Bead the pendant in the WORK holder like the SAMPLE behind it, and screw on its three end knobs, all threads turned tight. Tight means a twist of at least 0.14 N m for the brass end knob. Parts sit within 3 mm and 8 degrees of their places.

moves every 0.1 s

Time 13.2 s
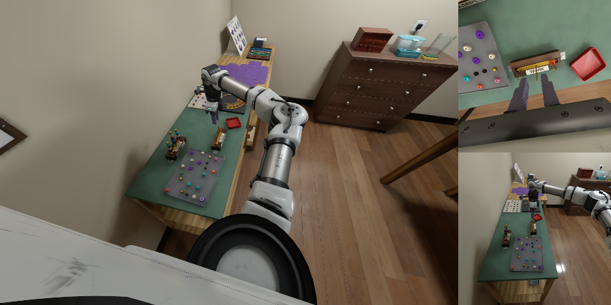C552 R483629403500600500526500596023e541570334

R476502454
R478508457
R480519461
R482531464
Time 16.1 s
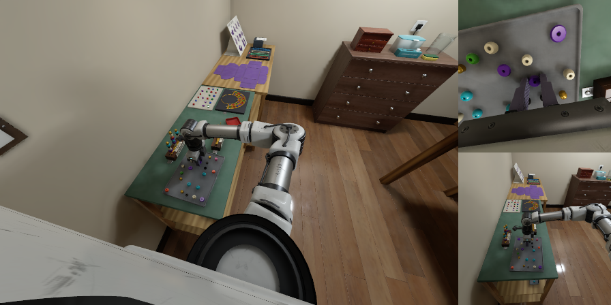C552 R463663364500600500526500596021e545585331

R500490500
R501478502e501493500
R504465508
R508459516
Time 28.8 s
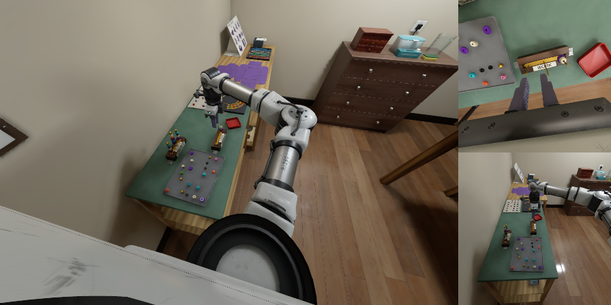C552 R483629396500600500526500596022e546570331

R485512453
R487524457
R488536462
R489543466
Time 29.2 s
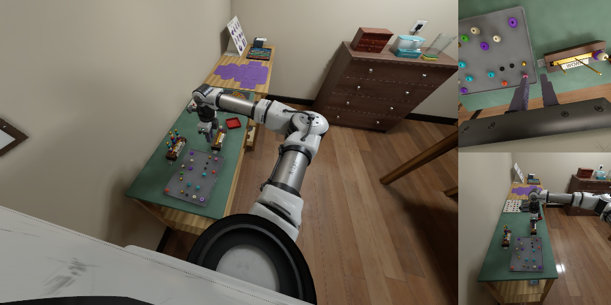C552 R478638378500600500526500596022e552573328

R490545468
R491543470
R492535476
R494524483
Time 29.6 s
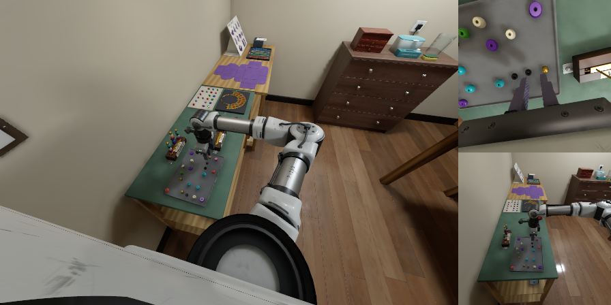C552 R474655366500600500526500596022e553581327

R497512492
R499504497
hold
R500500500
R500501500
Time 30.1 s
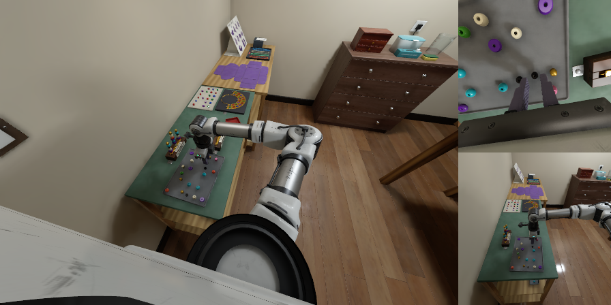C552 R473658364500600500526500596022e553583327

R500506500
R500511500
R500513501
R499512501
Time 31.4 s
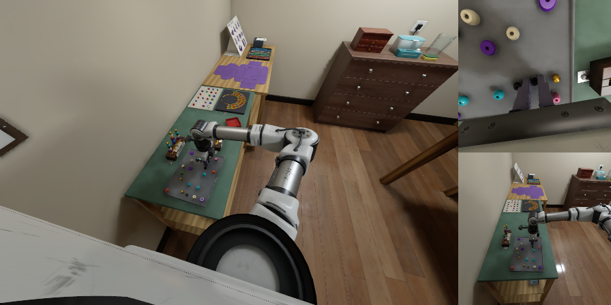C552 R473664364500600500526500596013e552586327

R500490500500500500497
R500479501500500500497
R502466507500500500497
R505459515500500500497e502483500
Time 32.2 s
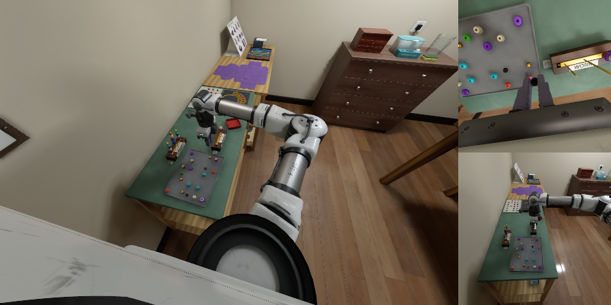C552 R477639376500600500527500596013e552576325

R513469540500500500497
R514477544500500500497
R515487547500500500497
R515495549501500500497
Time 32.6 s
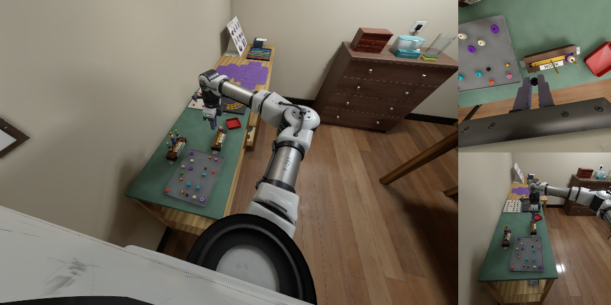C552 R483631394499600499527501596013e546571329

R515500549501500500497
R515501546501500499497
R512501537501500499497
R508501526501500500497
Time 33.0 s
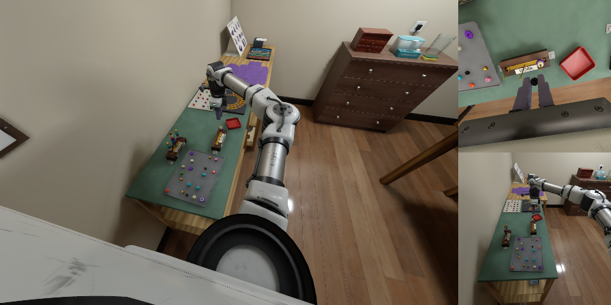C552 R489631411500600499527501596013e535572333

R504501514501500500497
R502501505500500500497
R500500500500500500497
R500500500500500500497
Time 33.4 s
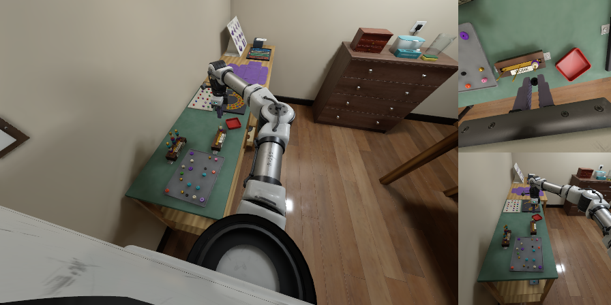C552 R490631413500600499527501596013e532572335

R500500500501500500497
R500500500501500500497
R500500500500500500497
R500500500500500500497
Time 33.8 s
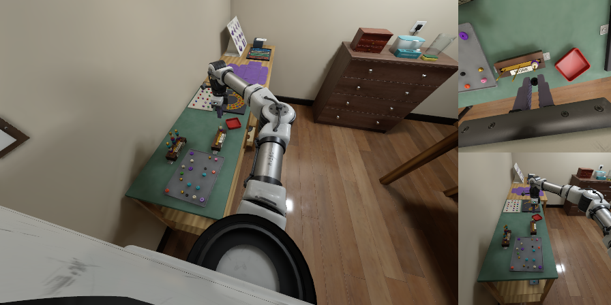C552 R490631414500600500527500596013e533572334

R500501500500500500497
R500500500500500500497
R500504500500500500497
R500512500500500500497
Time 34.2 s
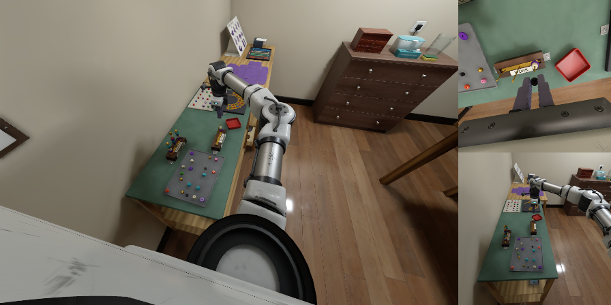C552 R490632414500600500527500596013e533572334

R500519500500500500497
R500522501500500500497
R500520501500500500497
R501515500500500499497
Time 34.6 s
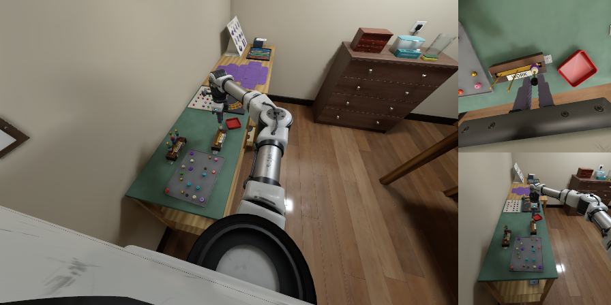C552 R490640414500600500527500596013e532576335

R500512500500500500497
R500513500500500500497
R500516500
R500518500
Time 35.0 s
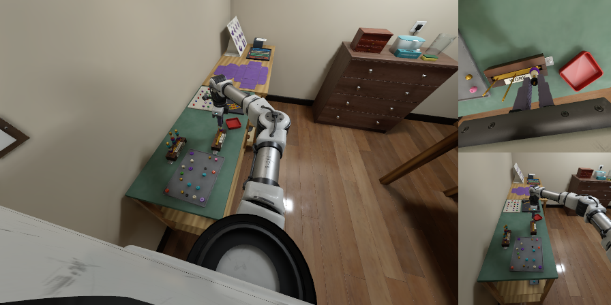C552 R490646414500600500527500596013e532579335

R500515500500500500510
R500508500500500500507
hold
hold
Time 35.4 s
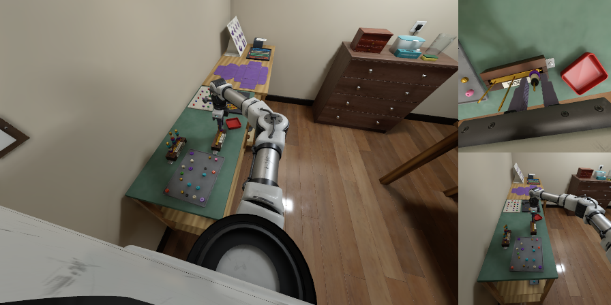C552 R490649414500600500527500596023e532581335

hold
hold
hold
hold
R500490500
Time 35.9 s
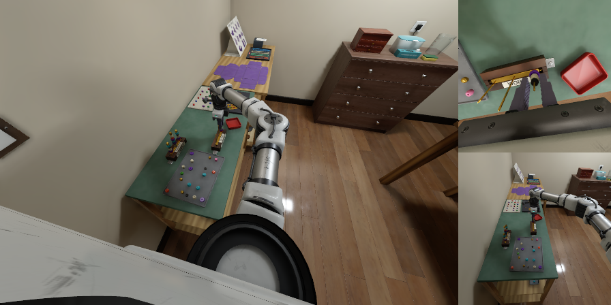C552 R490649414500600500527500596020e532581335

R500478500
R500464497
R498459493
R495467482
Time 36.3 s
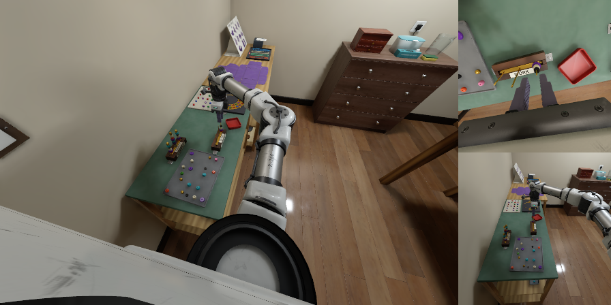C552 R490637412500600500527500596020e534575334

R492480471
R490492459
R487498451500500500507e530500486
R486501447
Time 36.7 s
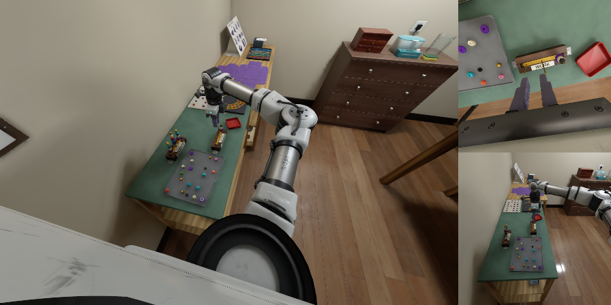C552 R485630397500600501526499596020e545570332

R486503448
R487511450
R487521451
R487528453
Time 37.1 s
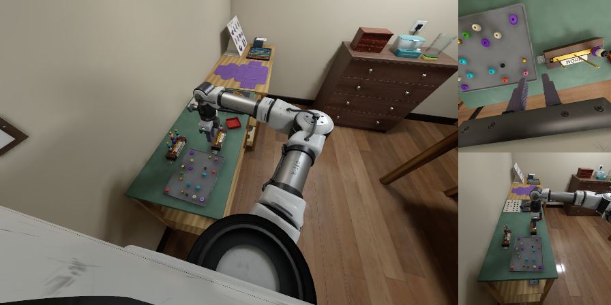C552 R479635376500600501526499596027e553571327

R488532456
R489533457499500500500
R489533457
R489532458
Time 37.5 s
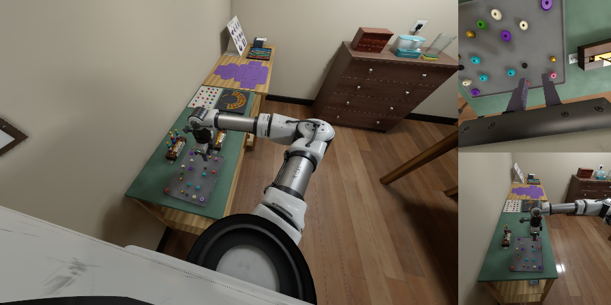C552 R474648358500600500526500596027e557576325

R489530461e502519498
R491524469
R494517478
R497509488
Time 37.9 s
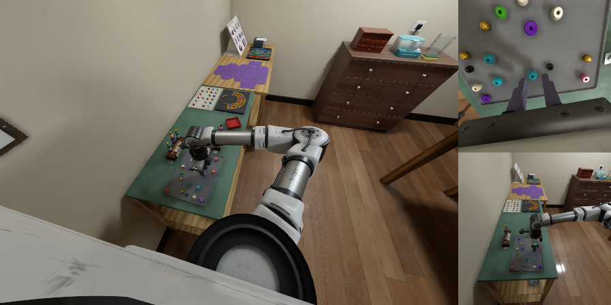C552 R471657347500600500526500596027e557582325

hold
hold
hold
R500505501
R500511501
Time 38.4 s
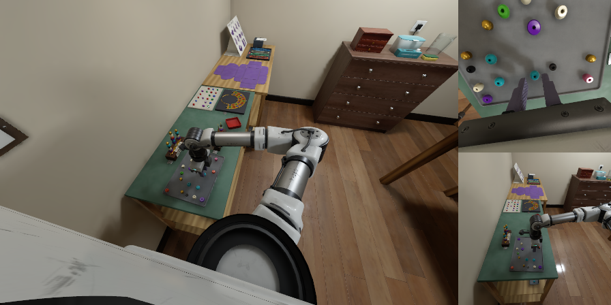C552 R471658346500600500526500596027e557583325

R499514501
R499513501
hold
R500503500
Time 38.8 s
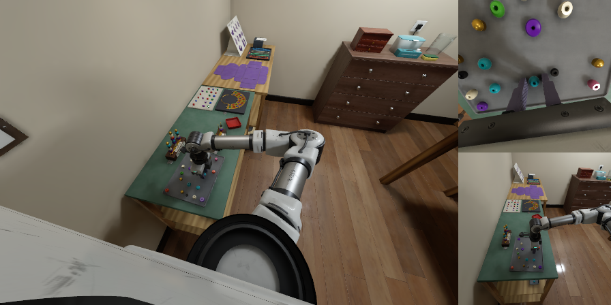C552 R470663347500600500526500596027e556586325

hold
R500500500500500500487
hold
hold
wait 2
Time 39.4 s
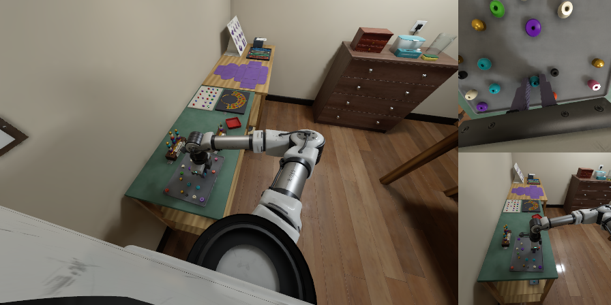C552 R470663347500600500526500596018e556586325

hold
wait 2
R500490500
R501479502
R503467510
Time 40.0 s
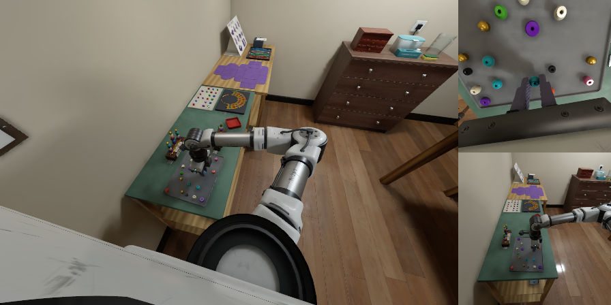C552 R471657347500600500526500596018e556583325

R505462520
R508463532
R511468540
R512471545
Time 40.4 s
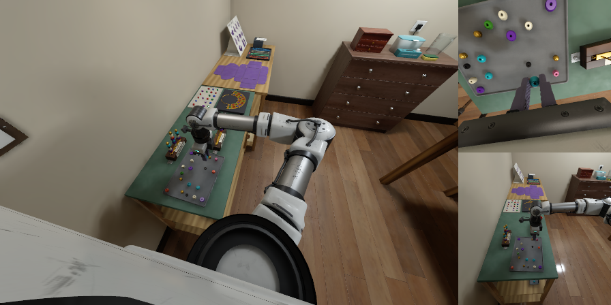C552 R474643361500600500526500596018e557575325

R512472546
R512473546
R512474546
R513477547e488494507
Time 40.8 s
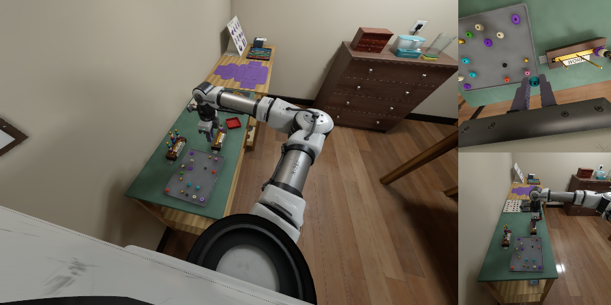C552 R480632380500600500526500596018e553570327

R513482549
R514491551
R514497552
R514500551
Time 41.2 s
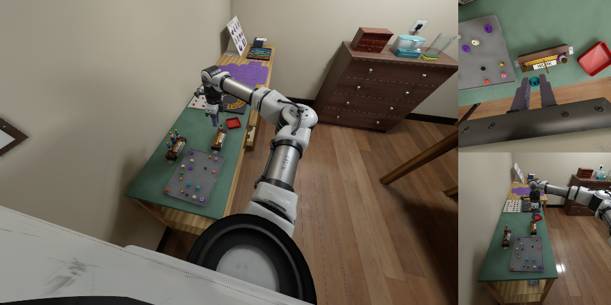C552 R486628401500600499526501596018e545569332

R513500549501500500500
R510501539
R507501528
R504501514
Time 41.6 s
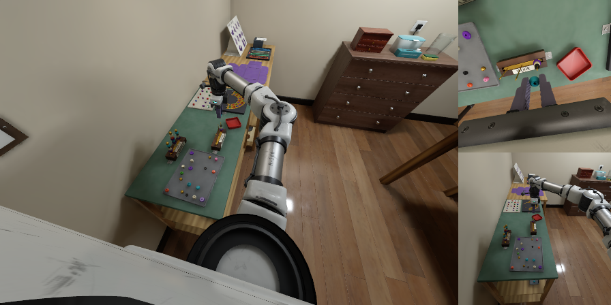C552 R490628415500600499526501596018e534570336

R501500505
hold
R500500500
R500502500
R500508500
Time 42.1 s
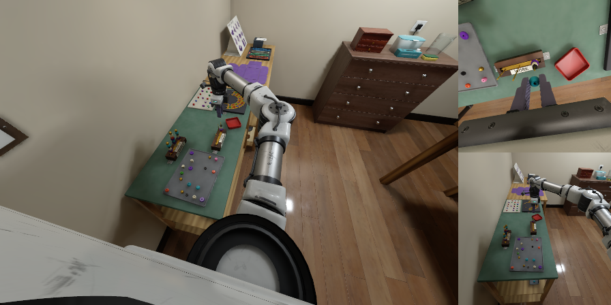C552 R490628416500600500526500596018e533570337

R500514500
R501519500
R501520501
R500518501
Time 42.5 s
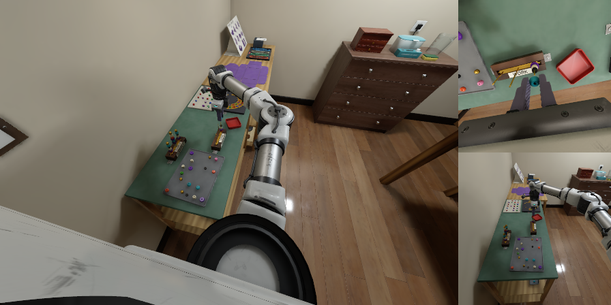C552 R490635416500600500526500596018e533574337

R500514500
R500511500
R500510500
R500513500
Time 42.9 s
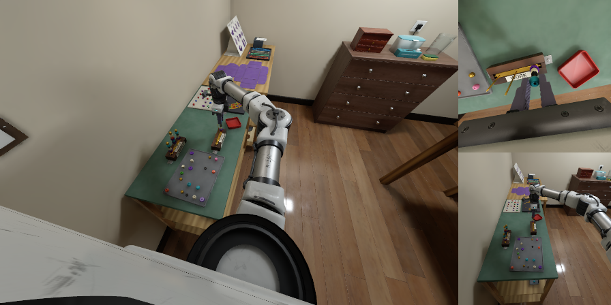C552 R490640416500600500526500596018e532576337

R500514500500500500510
R500510500500500500507
hold
hold
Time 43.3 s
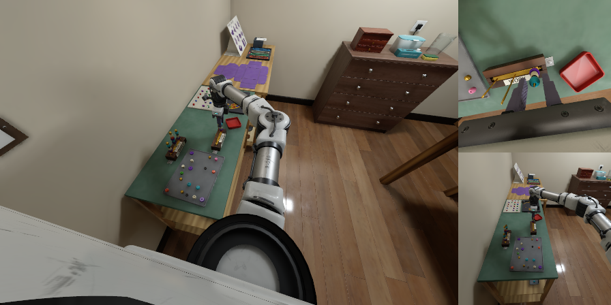C552 R490644416500600500526500596028e532578337

hold
hold
hold
hold
R500490500
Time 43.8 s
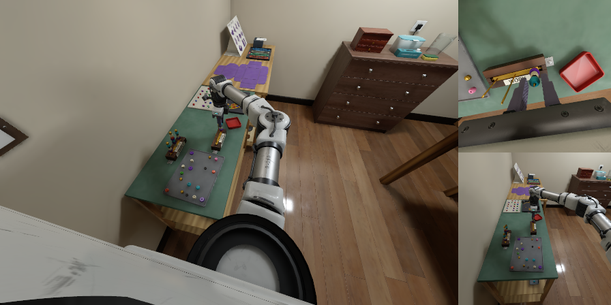C552 R490644416500600500526500596025e532578337

R500479499
R497467496
R493464490
R485473480
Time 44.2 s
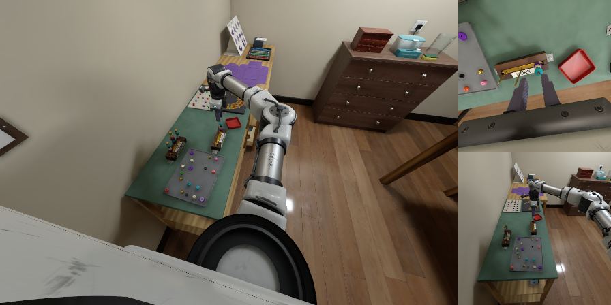C552 R488631413500600500526500596025e534572336

R478487469
R472497461
R469500458
R469504458
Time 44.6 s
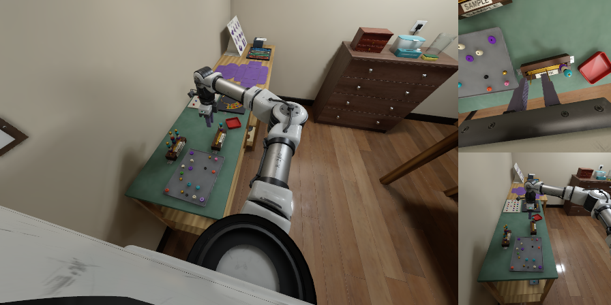C552 R476630397500600500526500596025e539569334

R471509459
R473520462e502513500
R474530465e498518502
R475537467
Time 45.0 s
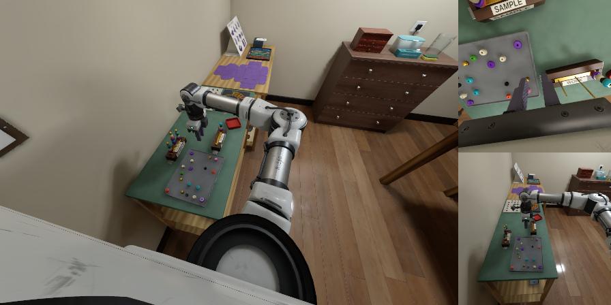C552 R465639382500600500526500596025e541574334

R476538467
R477538468
R478535471
R483528477
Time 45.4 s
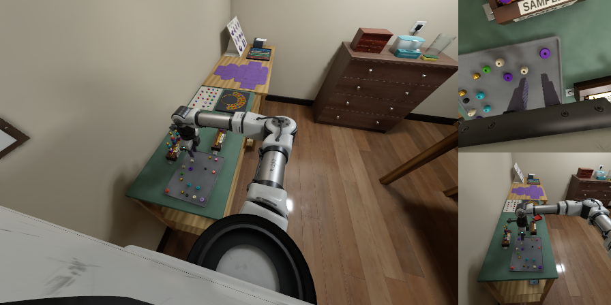C552 R455656367500600500526500596025e538583332

R488519483
R494510491
hold
hold
hold
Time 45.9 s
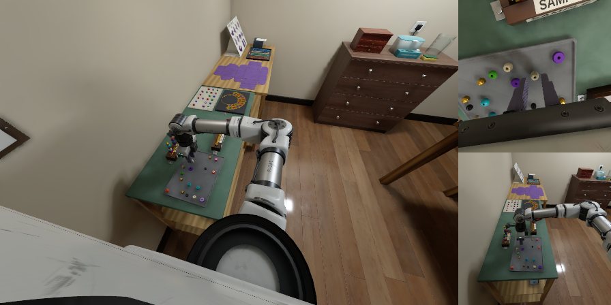C552 R453659364500600500526500596025e536585333

R500505501
R500511500
R500514500
R500512500
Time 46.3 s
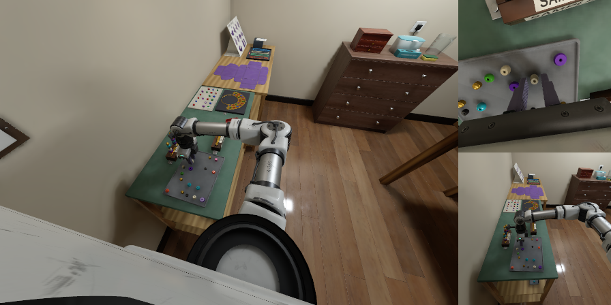C552 R453663364500600500526500596025e536587333

R500508500
hold
hold
R500500500500500500486
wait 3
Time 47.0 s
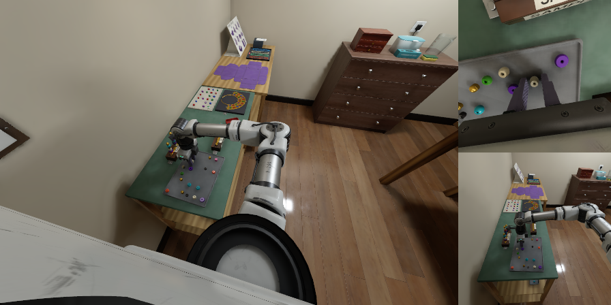C552 R453665364500600500526500596025e535588333

hold
hold
hold
hold
R500488500
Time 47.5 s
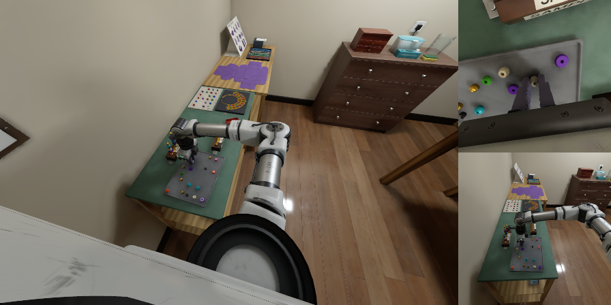C552 R453665364500600500526500596015e535588333

R501476502
R507463508
R514457516
R522456525
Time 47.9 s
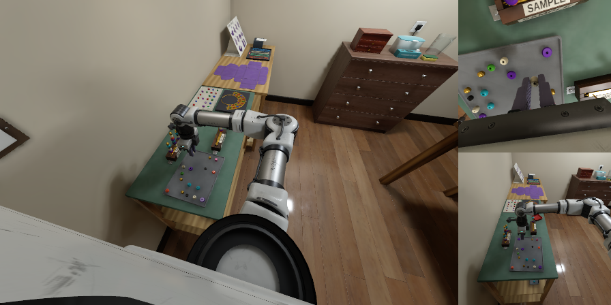C552 R457649369500600500526500596015e538581332

R527459531
R529462533
R530463533
R531466534
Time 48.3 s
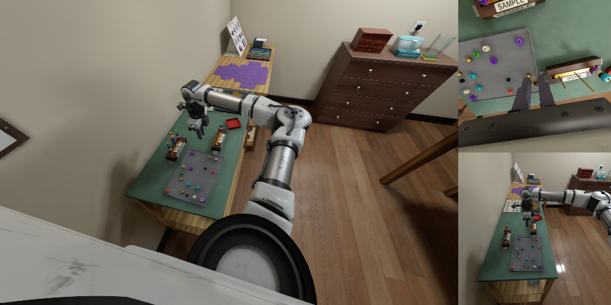C552 R467635381500600500527500596015e542573331

R532470537
R534481539
R534491540
R528498533
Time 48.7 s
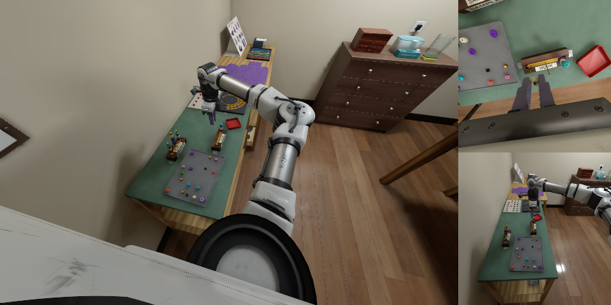C552 R483626398500600499527501596015e542569330

R520500523
R511500512
hold
hold
hold
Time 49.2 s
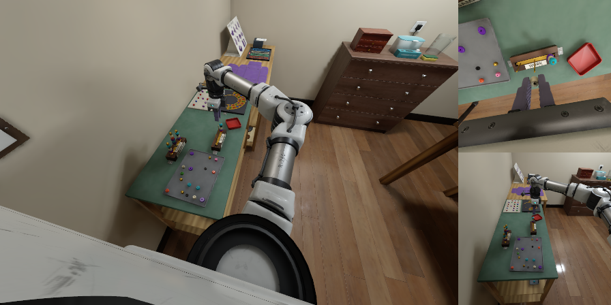C552 R487626402500600500527500596015e541569331

hold
hold
R499501500
hold
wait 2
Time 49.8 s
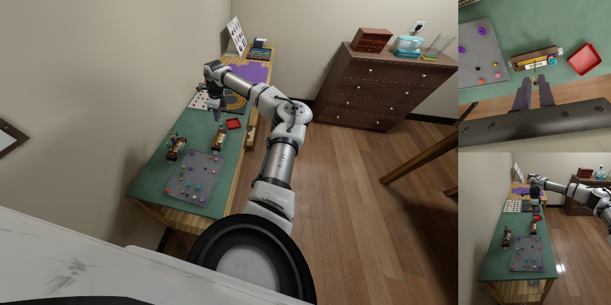C552 R487627402500600500527500596015e541569331

R500507500
R500515500
R500519500
R500516500
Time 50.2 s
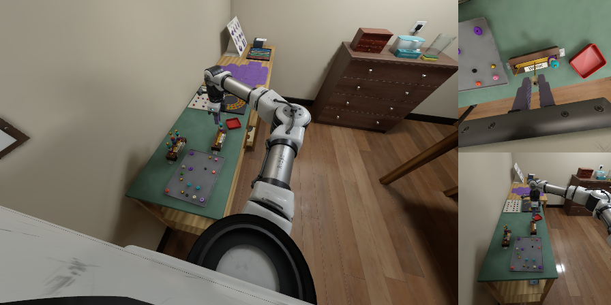C552 R487632402500600500527500596015e541571331

R500513500
R500513500
R500519500
R500528500
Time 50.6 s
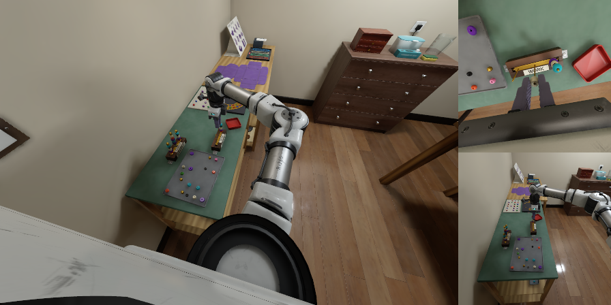C552 R487639402500600500527500596015e541574331

R500536501
R500539501
R500534500
R500525500500500500510
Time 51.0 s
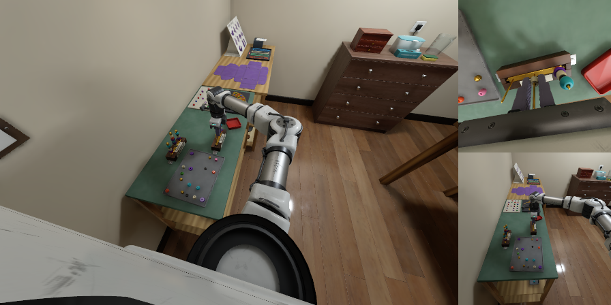C552 R487654402500600500527500596015e540582331

R500513500500500500507
hold
hold
hold
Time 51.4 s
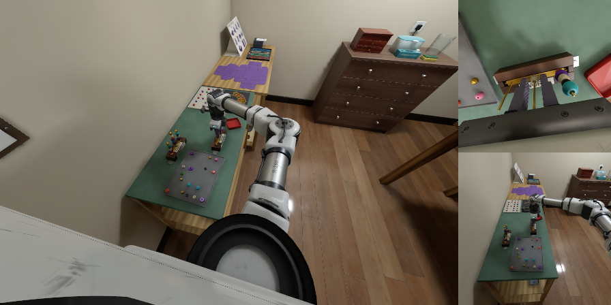C552 R487656402500600499526500596022e540583331

hold
hold
hold
R500489500
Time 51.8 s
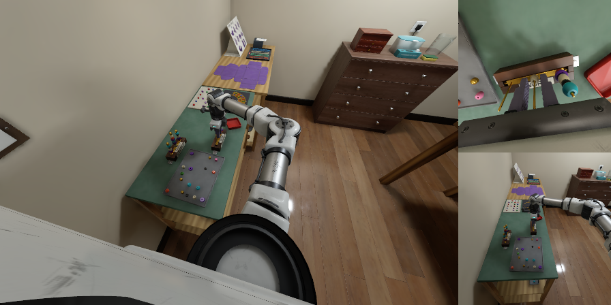C552 R487656402500600499527500596022e540583331

R500476500e504492498
R500460500
R500451499
R499452497
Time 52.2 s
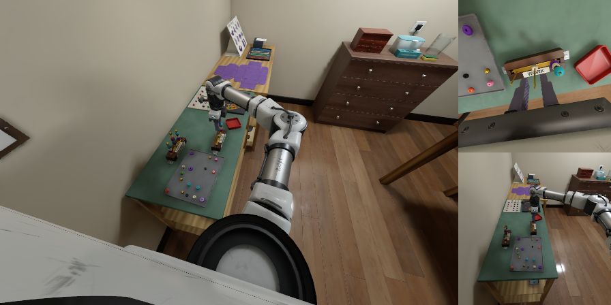C552 R487639402500600500527500596022e541577331

R497462492
R493477477
R489489463
R486499453
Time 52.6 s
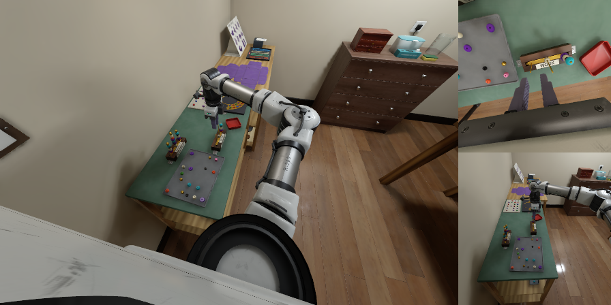C552 R483630392500600500527500596022e546571329

R484506451
R485520453
R486532456
R487540459
